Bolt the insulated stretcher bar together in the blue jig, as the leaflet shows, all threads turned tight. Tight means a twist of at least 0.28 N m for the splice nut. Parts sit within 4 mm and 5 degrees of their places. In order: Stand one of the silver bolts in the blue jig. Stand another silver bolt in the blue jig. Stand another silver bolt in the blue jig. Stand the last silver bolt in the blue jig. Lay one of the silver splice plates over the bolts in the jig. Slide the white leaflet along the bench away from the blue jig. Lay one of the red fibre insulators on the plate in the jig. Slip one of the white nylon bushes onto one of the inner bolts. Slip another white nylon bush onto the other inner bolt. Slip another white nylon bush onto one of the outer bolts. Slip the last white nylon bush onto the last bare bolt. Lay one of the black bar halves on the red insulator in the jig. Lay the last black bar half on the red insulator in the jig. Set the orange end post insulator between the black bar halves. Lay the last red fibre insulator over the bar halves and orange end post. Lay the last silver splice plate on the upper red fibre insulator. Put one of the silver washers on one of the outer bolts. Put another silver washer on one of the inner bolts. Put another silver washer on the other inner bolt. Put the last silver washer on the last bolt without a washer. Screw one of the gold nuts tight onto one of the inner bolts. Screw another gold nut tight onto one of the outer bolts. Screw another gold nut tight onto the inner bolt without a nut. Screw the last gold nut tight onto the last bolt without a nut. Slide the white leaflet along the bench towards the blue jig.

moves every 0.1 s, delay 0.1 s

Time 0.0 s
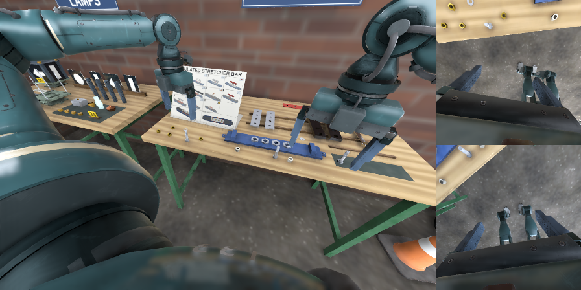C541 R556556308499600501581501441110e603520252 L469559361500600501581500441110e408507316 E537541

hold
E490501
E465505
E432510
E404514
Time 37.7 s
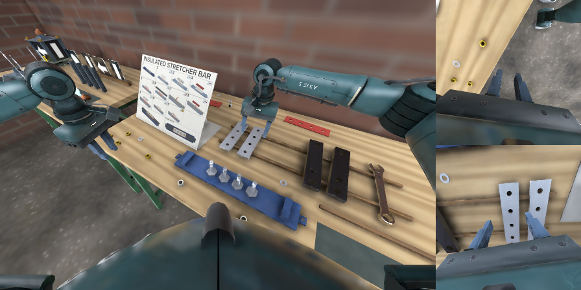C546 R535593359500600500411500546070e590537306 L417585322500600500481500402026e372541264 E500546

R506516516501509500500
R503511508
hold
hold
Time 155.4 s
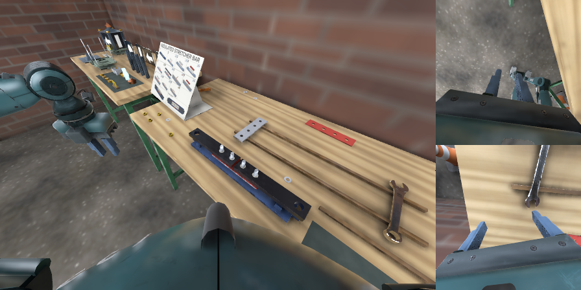C546 R666586302500600501410500544098e636537232 L417585322501600500600499507031e372535263 E500546

hold
hold
R500499501
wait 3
B502502502
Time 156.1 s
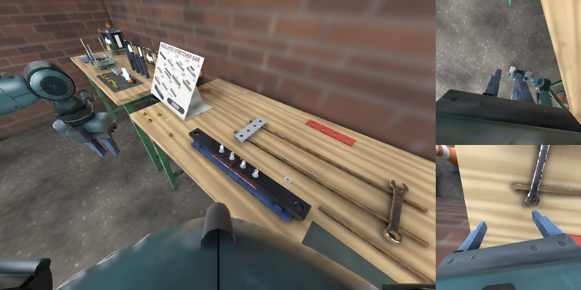C546 R666586302500600501410500544098e636537232 L417585322501600500600499507031e372535264 E500546

B506506507
B512512515
B518518523
B523523530
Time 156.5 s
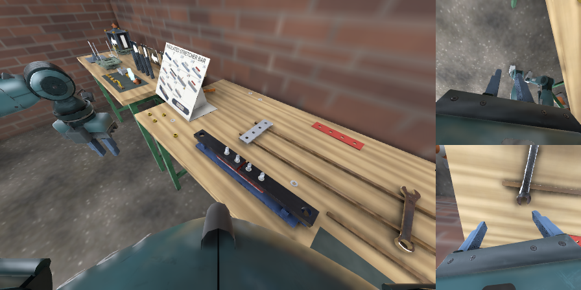C546 R666586302500600501410499544098e637537230 L417585322501600501600499507031e373535264 E500546

B527528535
B531532540
B533535542
B534537545
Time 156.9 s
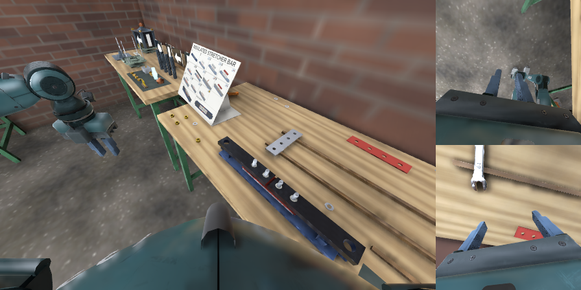C546 R666586302500600501410500544098e638537228 L417585322501600501600499507031e374535264 E500546

B534537546
B534536545
B533534543
B529530538
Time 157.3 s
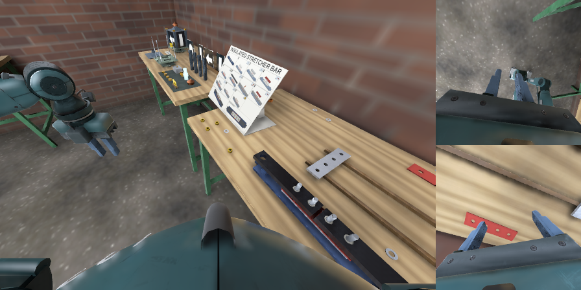C546 R666586302500600501410500544098e636537232 L417585322501600500600499507031e372535263 E500546

B525527533
B521522527
B516516521
B511510514
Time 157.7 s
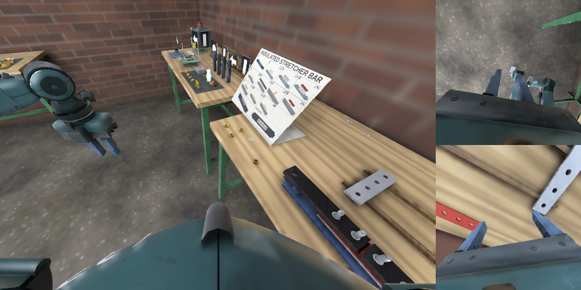C546 R666586302500600501410500544098e636537232 L417585322501600500600499507031e372535263 E500546

B505504506
B507500506
B516498514
B529498526
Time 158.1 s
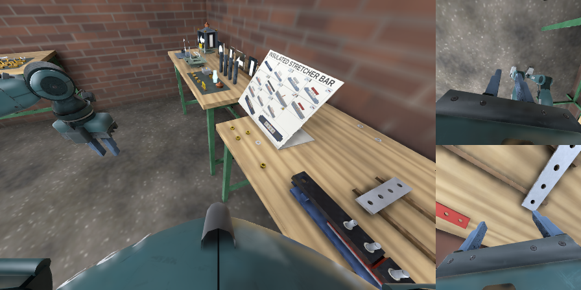C546 R666586302500600502410499544098e636537233 L417585323501600501600499507031e371535264 E500546

B541498536
B551497545
B559497551
B562497554
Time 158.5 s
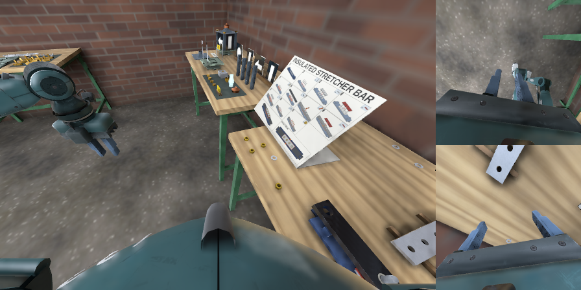C546 R666586302500600501410499544098e636537233 L417585322501600501600499507031e371535263 E500546

B563497556
B561497554
B557497551
B550497545
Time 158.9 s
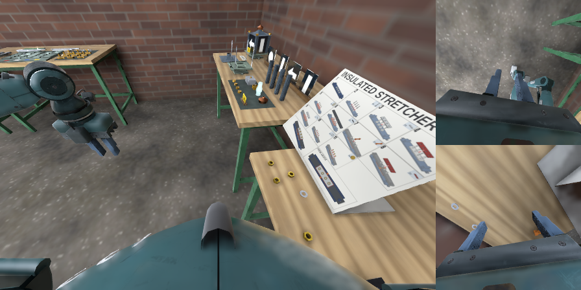C546 R666586302500600501410500544098e636537232 L417585322501600500600499507031e371535263 E500546

B541498537
B531498527
B519498516
hold
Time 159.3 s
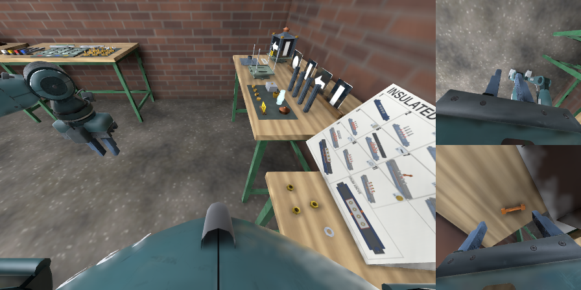C546 R666586302500600501410500544098e636537232 L417585322501600500600499507031e372535263 E500546

hold
hold
hold
hold
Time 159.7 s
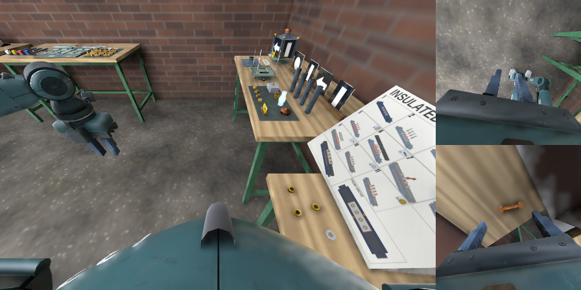C546 R666586302500600501410500544098e636537232 L417585322501600500600499507031e372535263 E500546

hold
hold
R500508501
R499518503
R499526504
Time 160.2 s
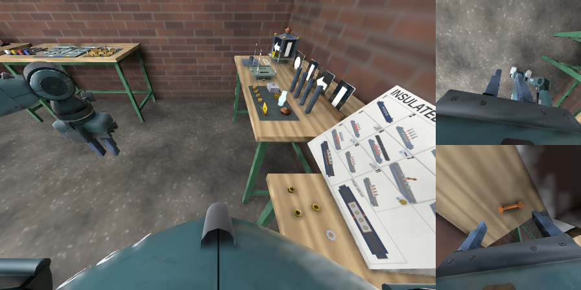C546 R666590303500600501410500544098e636537233 L417585322501600500600499507031e372535263 E500546

R499528504
R499524504
R499517503
R499509501
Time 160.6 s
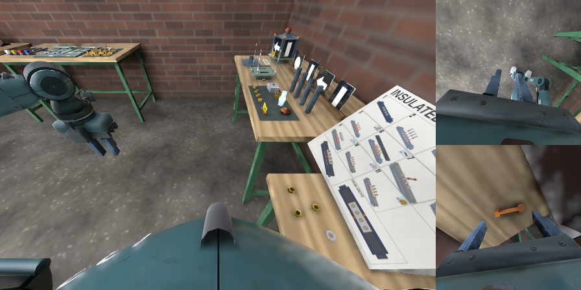C546 R666600304500600501410500544098e636538235 L417585322501600500600499507031e372535263 E500546

hold
hold
hold
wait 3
R501500499
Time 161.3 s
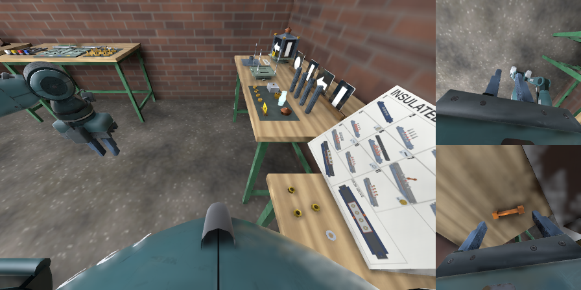C546 R665601304500600501410500544098e636538235 L417585322501600500600499507031e372535263 E500546

hold
R501500499
hold
hold
R500508500
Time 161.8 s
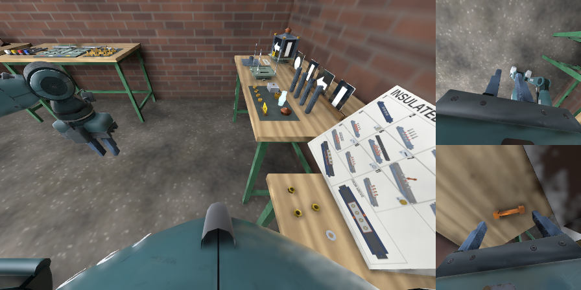C546 R666601304500600501410500544098e636537235 L417585322501600500600499507031e372535263 E500546

R499516500500501501500
R499520500
R500520500
R500519500
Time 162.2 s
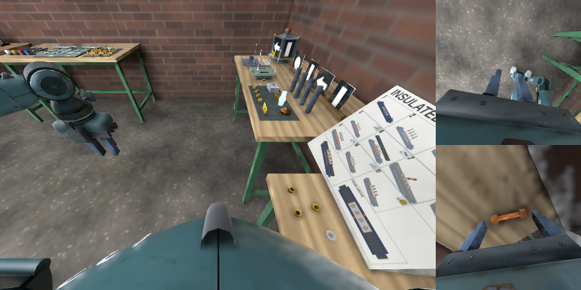C546 R666609304499600501411499545098e636538236 L417585322501600500600499507031e372535263 E500546

R499515499
R500508500
R500502500
hold
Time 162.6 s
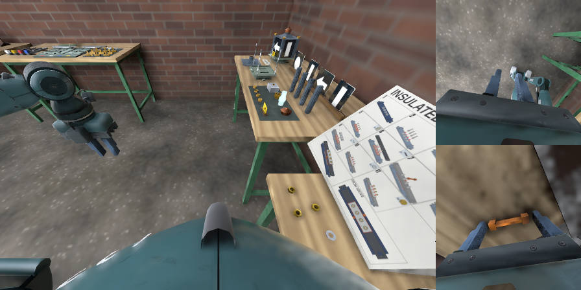C546 R665613304499600501411499545098e636539237 L417585322501600500600499507031e372535263 E500546

R500500499500500500460
R500500500500500500460
R500500500500500500460
R500500500500500500460
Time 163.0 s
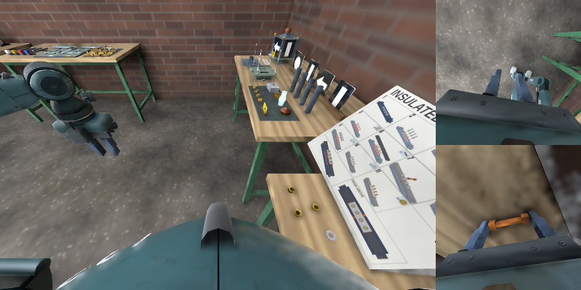C546 R665613304499600501411499545080e636539237 L417585322501600500600499507031e372535263 E500546

R500500500500500500490
R500500500500500500490
R500500500500500500490
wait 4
R500490500
R500479500
R500468500
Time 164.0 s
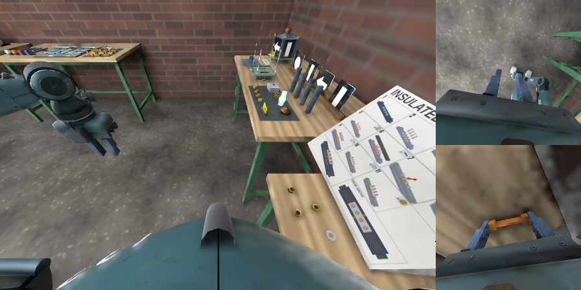C546 R665610304499600501411499545079e636538236 L417585322501600500600499507031e371535263 E500546

R500461500
R500459500
R500461500
R500469500
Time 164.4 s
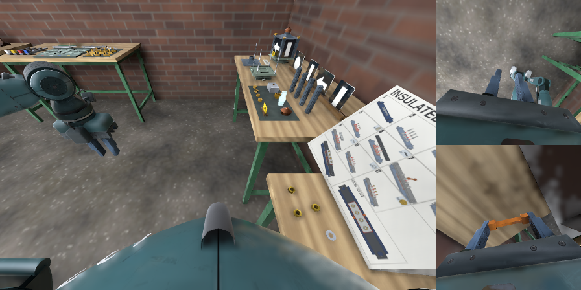C546 R665593304499600502411499545079e636537234 L417585322501600500600499507031e372535263 E500546

R500479500
R500490500
hold
hold
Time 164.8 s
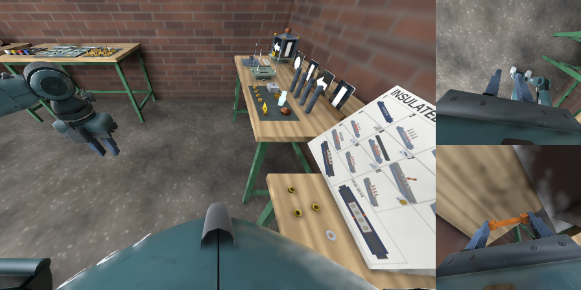C546 R666586304499600501411499545079e636537234 L417585322501600500600499507031e372535263 E500546

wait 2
B499500500
B493500498
R500500500 B482501494
B468502490
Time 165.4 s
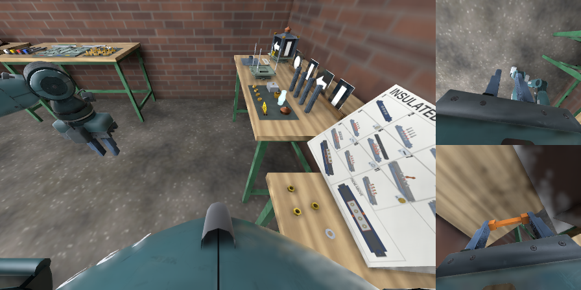C546 R665586303499600501411499545079e636536234 L417585322501600500600499507031e372535263 E500546

B456502487
B448502484
B442503482
B439504481
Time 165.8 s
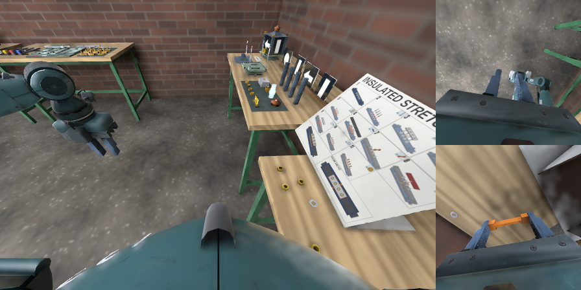C546 R665586304499600501411499545079e636537234 L417585322501600500600499507031e371535263 E500546

B439504481
B440503482
B445503483
B455502486
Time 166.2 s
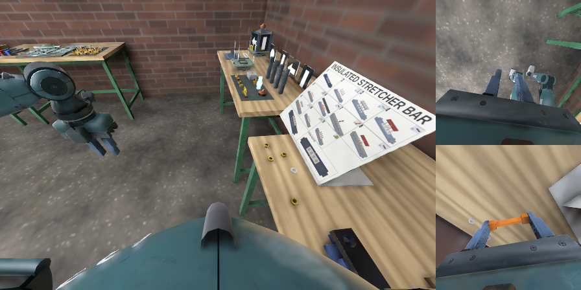C546 R666586304499600502411498545079e636537238 L417585323501600501600499507031e371535266 E500546

B464502489
B477501493
B489501496
B493499498
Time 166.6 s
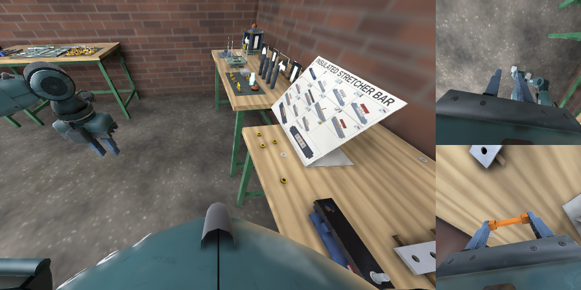C546 R666586304499600502411499545079e636537234 L417585323501600501600499507031e372535264 E500546

B486497496
B473494492
B460492488
B449490485
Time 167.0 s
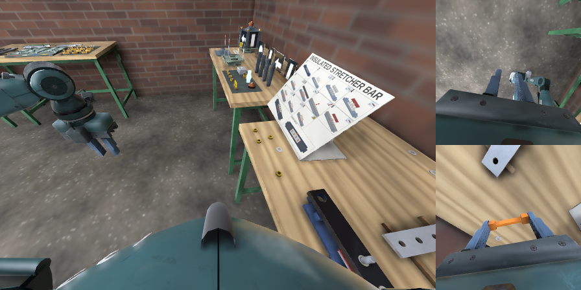C546 R666586304499600501411499545079e635537238 L417585322501600500600499507031e371535265 E500546

B443489483
B439488481
B438488481
B439489482
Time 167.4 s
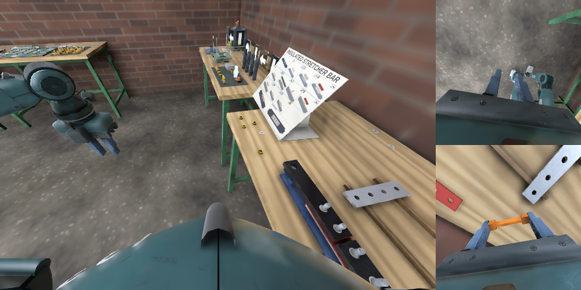C546 R666586304499600501411499545079e636537234 L417585322501600500600499507031e372535263 E500546

B445490483
B452491485
B462492489
B473494492
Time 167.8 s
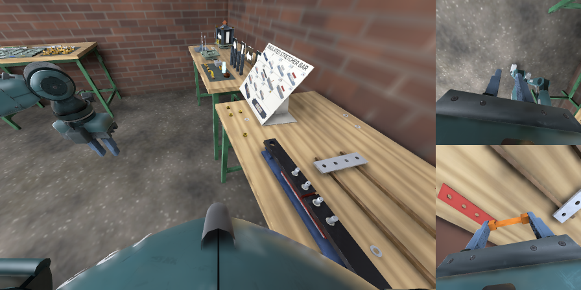C546 R666586304499600502411498545079e636537234 L417585323501600501600499507031e371535264 E500546

B486497495
hold
hold
hold
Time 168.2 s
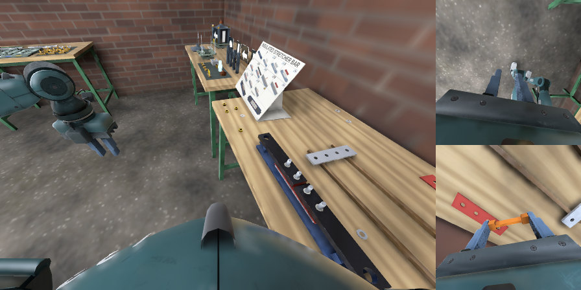C546 R666586304499600501411499545079e636537234 L417585322501600500600499507031e372535263 E500546

hold
hold
hold
hold
R486499500500497500500
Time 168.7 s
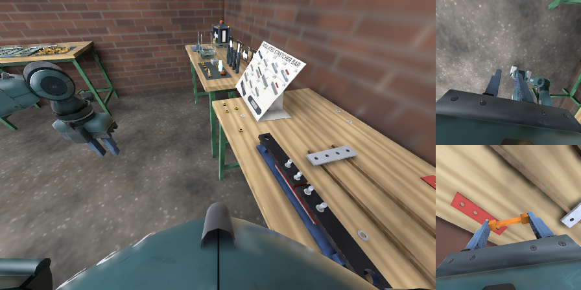C546 R666586304499600501411499545079e636537234 L417585322501600500600499507031e372535263 E500546

R471498501500494500500
R458496502500491500500
R451496502500490500500
R447496502500489500500
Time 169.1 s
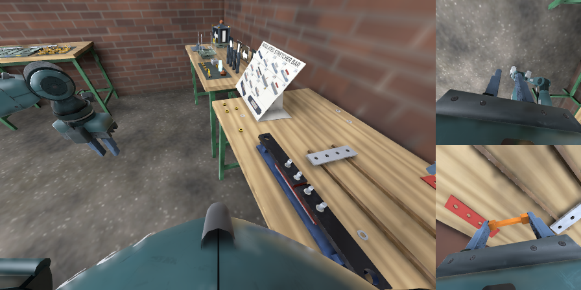C546 R649584304500600502406499534079e636535230 L417585322501600500600499507031e372535263 E500546

R445496502499488501500
R445496502499488501500
R444496503500489501500
R445495502500489501500
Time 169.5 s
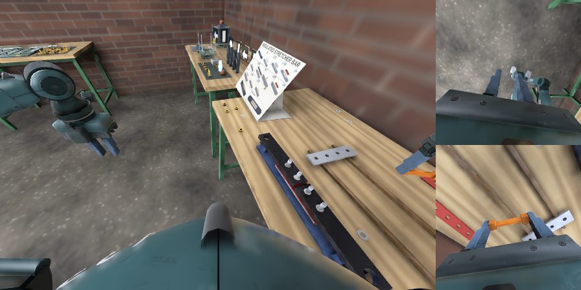C546 R628583305500600501402500519079e636535230 L417585322501600500600499507031e372535263 E500546

R447495502500489500500
R447496503500489500500
R446496503500488501500
R446496502499488501500
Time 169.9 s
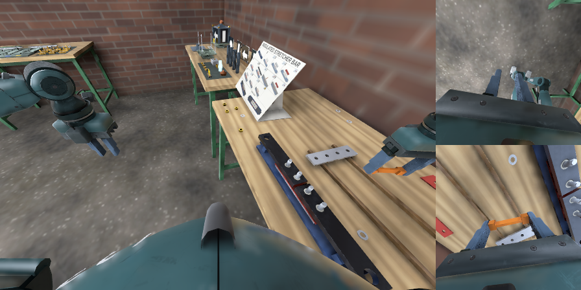C546 R604581305500600501400500502079e636537239 L417585322501600500600499507031e372535264 E500546

R446496502499489500500
R445496502500489500500e493508543
R446497503500489500500e491506544
R450503502500489500500e488506543
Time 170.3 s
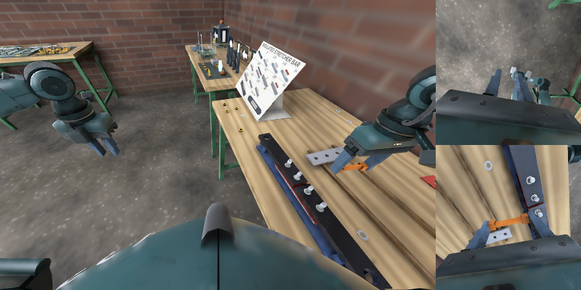C546 R578579306500600501402500483079e633542257 L417585323501600501600499507031e372535264 E500546

R456512502500491501500
R473525502500494501500
R489537500
R498536500
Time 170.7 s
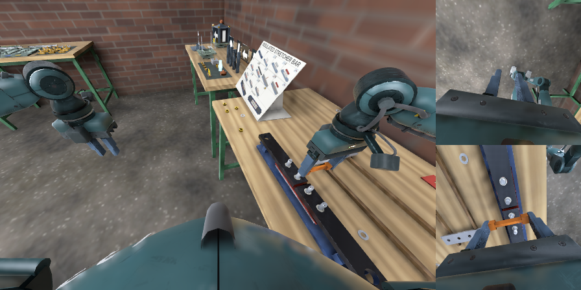C546 R565586307500600500404500473079e629545267 L417585322501600500600499507031e372535263 E500546

R500528500
R500515500
hold
R501500500
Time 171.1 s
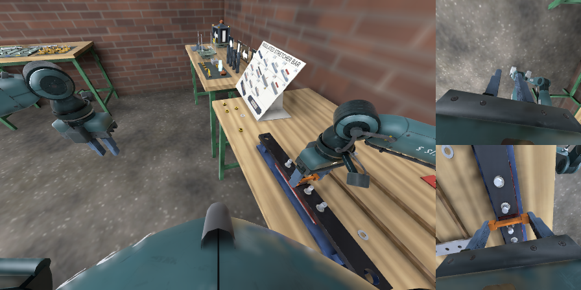C546 R565596307499600500404499473079e629548266 L417585322501600500600499507031e372535263 E500546

hold
hold
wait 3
R500500501
hold
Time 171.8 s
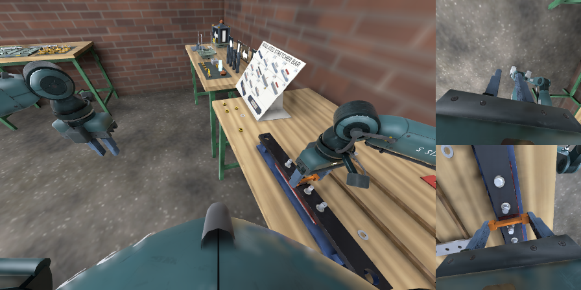C546 R565596307499600500404499473079e629548266 L417585322501600500600499507031e372535263 E500546

hold
hold
R500503500499500503500
R501506501499500505500
R501507501499500507500
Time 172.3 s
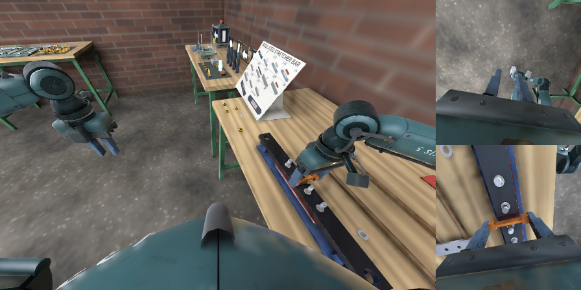C546 R565598307496600499404496473079e629548265 L417585322501600500600499507031e372535263 E500546

R500506500499500507500
R500505500499500504500
R500504500
hold
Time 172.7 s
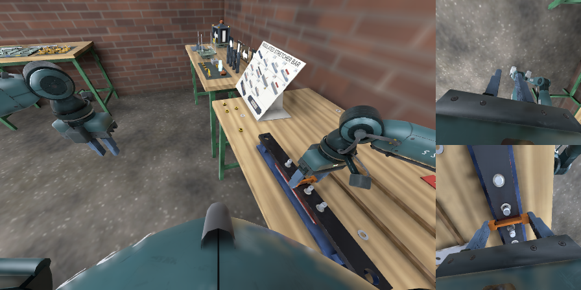C546 R565600307489599498404489473079e630548262 L417585322501600500600499507031e372535264 E500546

R500502499
hold
hold
R499502499
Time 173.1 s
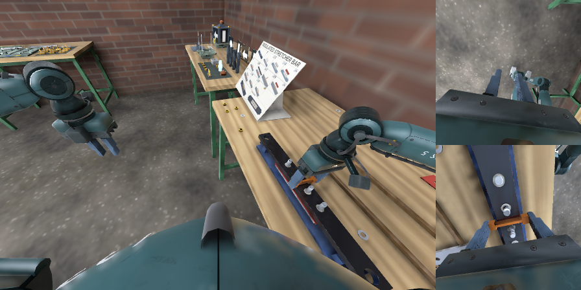C546 R565600307490599499404490473079e631548262 L417585322501600500600499507031e372535264 E500546

R498503499
R498504499500500498500
R498506499501500495500
R498507499501500494500
R498507499501500495500
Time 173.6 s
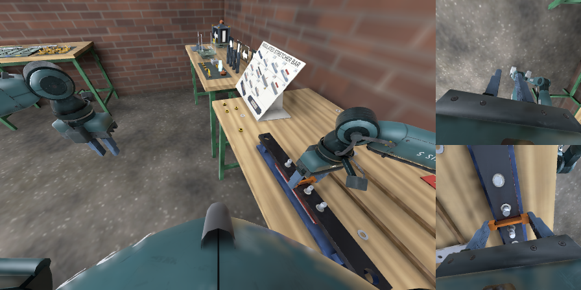C546 R565600307497600501404498474079e629549265 L417585323501600501600499507031e372535264 E500546

R499507499
hold
R499507499499500499500
hold
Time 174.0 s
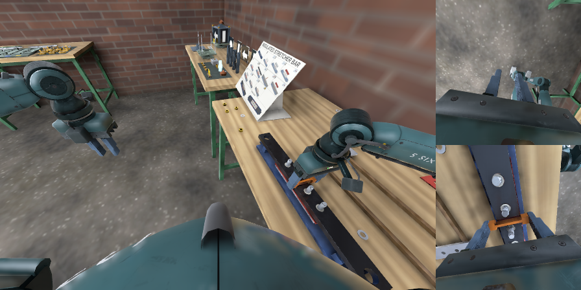C546 R565600307498600502404499474079e629549266 L417585323501600501600499507031e372535264 E500546

hold
R500501499
R500495499
R500490500
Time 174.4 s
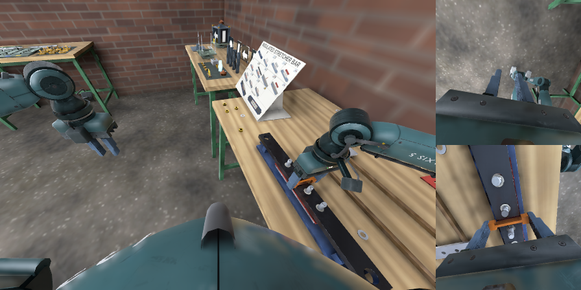C546 R565600307499600501404499474079e629549266 L417585322501600500600499507031e372535263 E500546

R499488500
R500492500
R500497500
hold
